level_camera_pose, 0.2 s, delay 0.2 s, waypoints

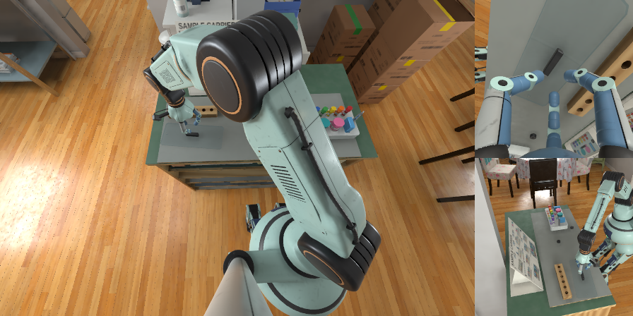R -204 582 377, 2 100 1, 3 -1 100, 35, tips 0 -25 146, 22 13 147, -22 13 147. Base. Camera 1493, 0 93 36, 100 0 0
R449646344502600501503499600035t500500500i500500500m500500500 B500500500

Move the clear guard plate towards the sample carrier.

R447651344501600501507499600034m499500500
